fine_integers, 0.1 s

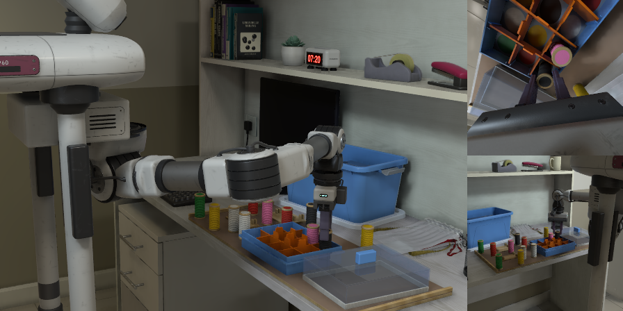R 704 -136 82, 1 -1 -100, 70 71 0, 30. Base. Camera -170 -1272 579, 47 86 -22, 88 -48 1
70425,-13599,8238,11880,28952,-45,3021,0,0,0

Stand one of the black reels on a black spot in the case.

70425,-13599,7938,11880,28951,-44,4521,-2,-4,0
